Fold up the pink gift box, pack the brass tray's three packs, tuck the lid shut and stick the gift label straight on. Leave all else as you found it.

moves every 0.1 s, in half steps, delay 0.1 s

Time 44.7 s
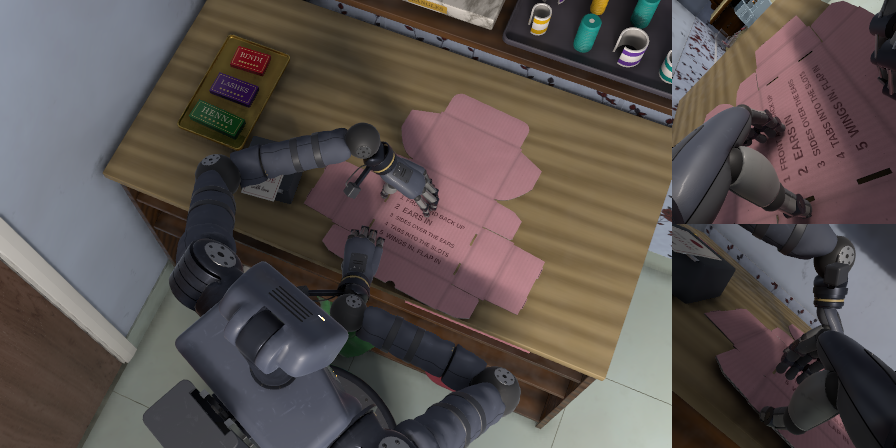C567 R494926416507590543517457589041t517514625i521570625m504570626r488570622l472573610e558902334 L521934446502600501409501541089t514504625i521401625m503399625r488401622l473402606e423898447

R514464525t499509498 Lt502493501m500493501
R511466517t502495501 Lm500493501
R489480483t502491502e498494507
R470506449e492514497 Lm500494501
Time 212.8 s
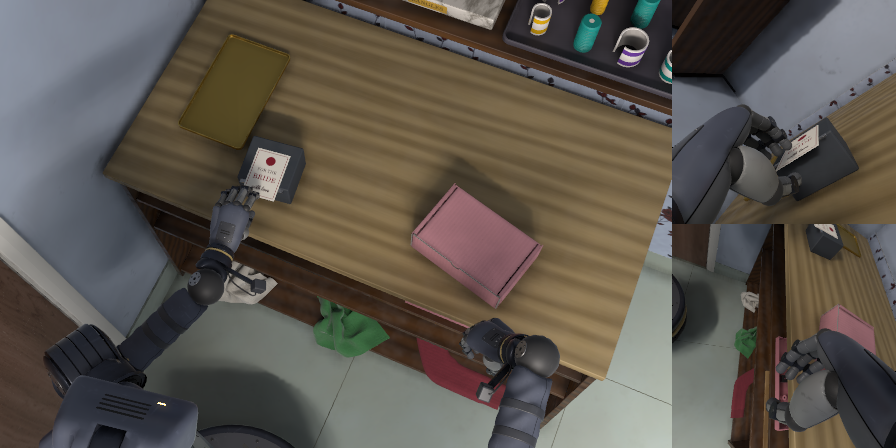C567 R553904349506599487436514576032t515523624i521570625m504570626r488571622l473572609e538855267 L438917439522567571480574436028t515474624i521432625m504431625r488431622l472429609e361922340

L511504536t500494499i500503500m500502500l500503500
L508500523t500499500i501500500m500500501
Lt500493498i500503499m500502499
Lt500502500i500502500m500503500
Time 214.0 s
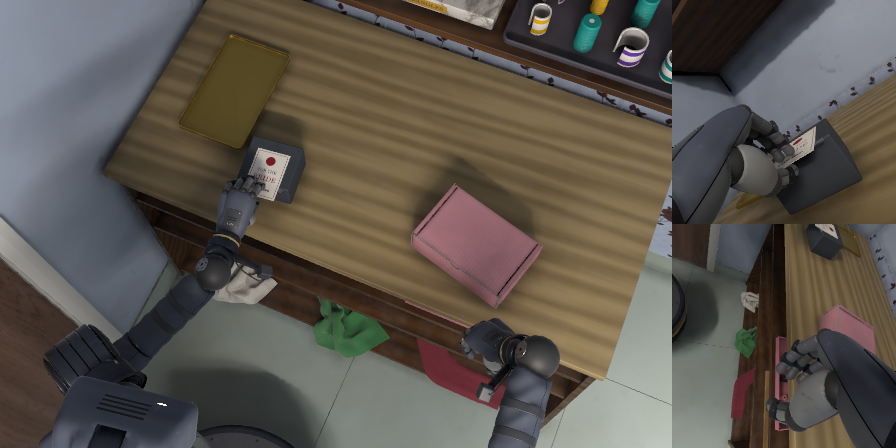C567 R553904349506599487436514576032t515523624i521570625m504570626r488571622l473572609e538855267 L441918447522567571480574436009t515464625i521440625m504441625r488443622l472441609e365922346

Lt500495500i500505500m500503500r500505500l500505500
Lt500494500i500505500m500500499
Lt500495498i500502499m500503498r500501499
Lt501490496i500504498r500503499
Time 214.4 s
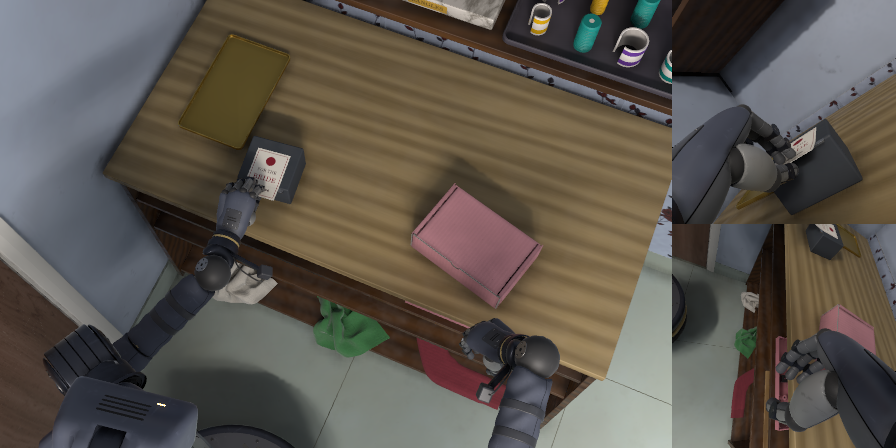C567 R553904349506599487436514576032t515523624i521570625m504570626r488571622l473572609e538855267 L441918446522567571480574436004t515463626i521444626m504443626r487447622l472447609e365922346

Lm500503499
Lt501492497r501502499
Lr501504499
Lt501492497i499505498m500504499r501504498
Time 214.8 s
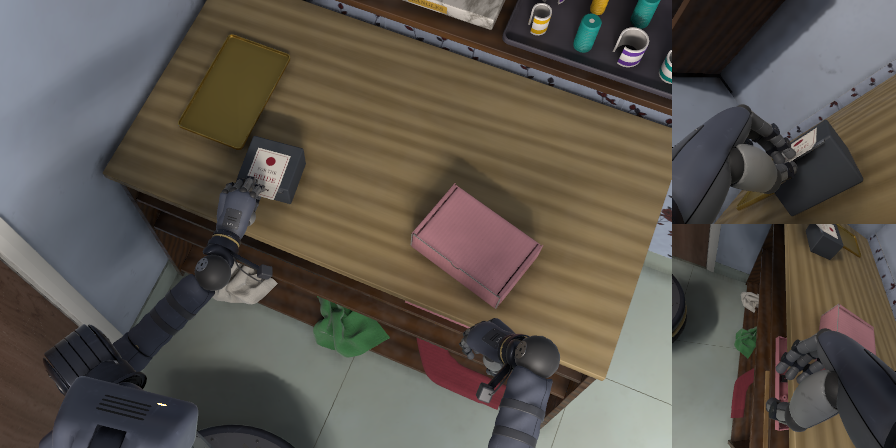C567 R553904349506599487436514576032t515523624i521570625m504570626r488571622l473572609e538855267 L441917447522567571480575437001t515460624i521445625m504444625r487447622l472447609e365922346

Lt501491497
L499502502t501490497i500505498
L501484504t501489496i500506498m501504498
L502464508
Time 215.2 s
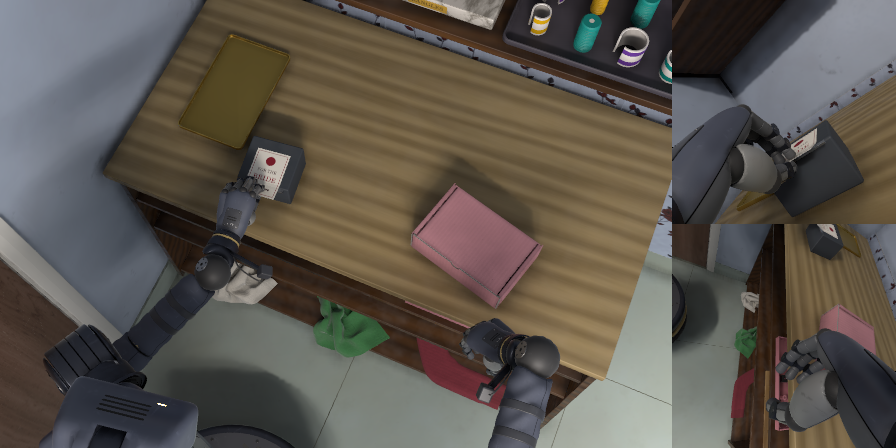C567 R553904349506599487436514576032t515523624i521570625m504570626r488571622l473572609e538855267 L441917447522567571480575437000t515459624i521445625m504445625r487447622l472447609e365922346

L503450512t501489496i499506498m501504499
L504450515t501489496i499507497m500504498r500501500e495488547
L507450521t501488496i499508497e498488550
L508456525m500505498
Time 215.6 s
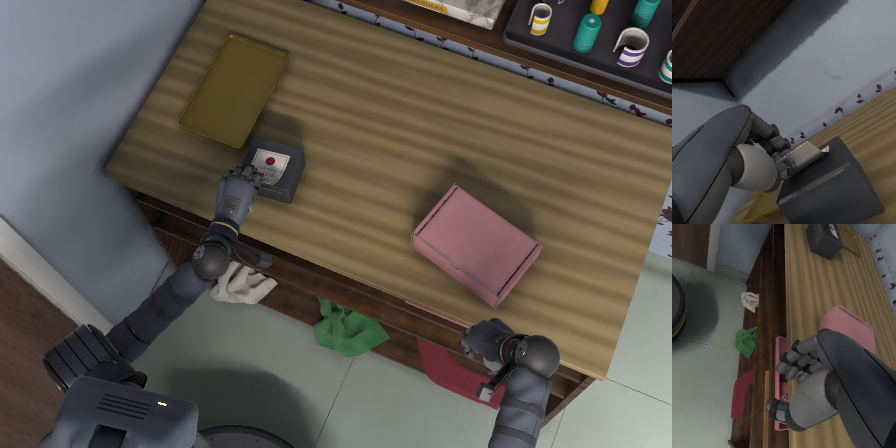C567 R553904349506599487436514576032t515523624i521570625m504570626r488571622l473572609e538855267 L442907450522567571480574436000t515457623i520446625m504446625r488450621l472447609e364920354

L509456529m500504498
L509454527i500509496m500505498l500501500
L508444515
L510438498500502500500
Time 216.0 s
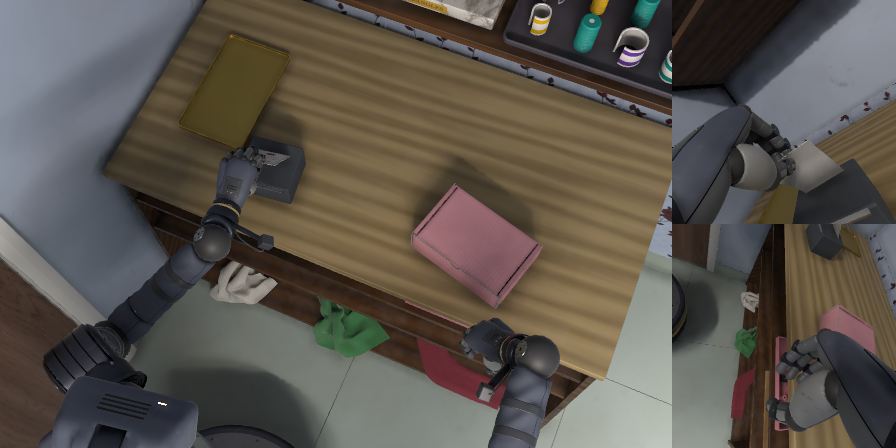C567 R553904349506599487436514576032t515523624i521570625m504570626r488571622l473572609e538855267 L444897455522567571480574436000t515457623i521446625m504446625r488450621l472448609e366918364

L529450476500506500500
L554470459500508500500e535502509
L569488447500508500500e545508497
L574498442502510500500
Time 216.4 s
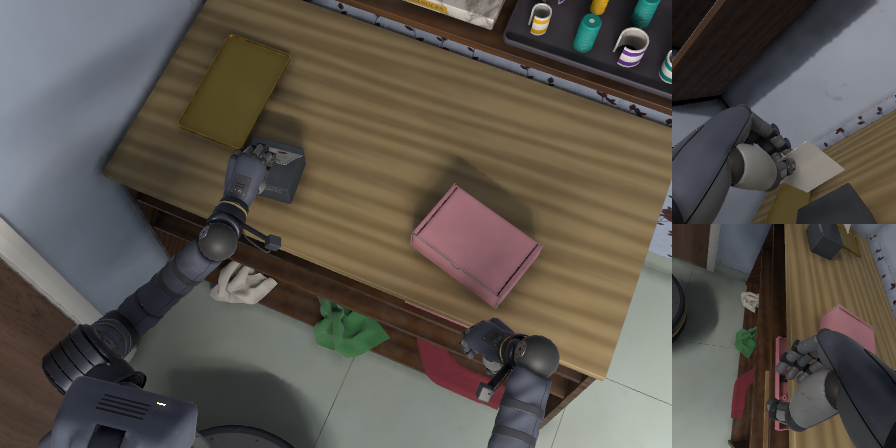C567 R553904349506599487436514576032t515523624i521570625m504570626r488571622l473572609e538855267 L452888449525567570477574437000t515457623i521446625m504446625r488450621l472448609e372917369

L573500440502510500500
L571502438500510500500
L568502435500512500500e544508478
L567502433500512500500e537504484
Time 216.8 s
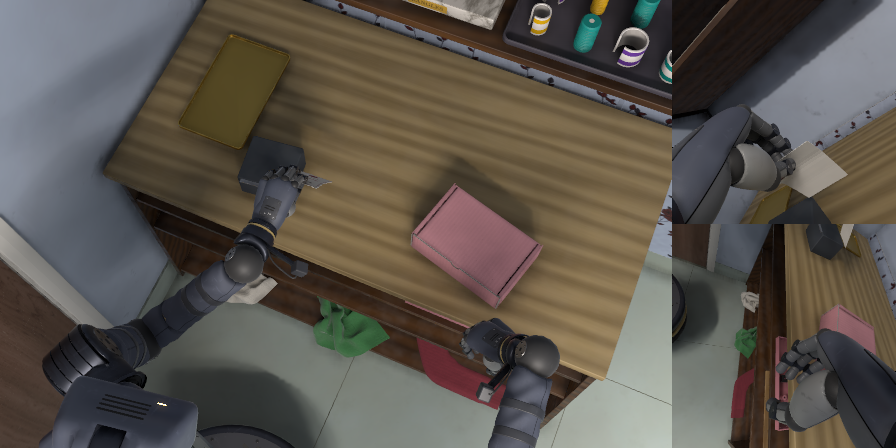C567 R553904349506599487436514576032t515523624i521570625m504570626r488571622l473572609e538855267 L468888436530567568472574439000t515457623i521446625m504446625r488450621l472448609e383919365

L567500431500510498500e530496503
L565500432500510498500e529494507
L563502432498510500500t501490496m501506497r500501500e528492513
L565502430498512500500e531488523
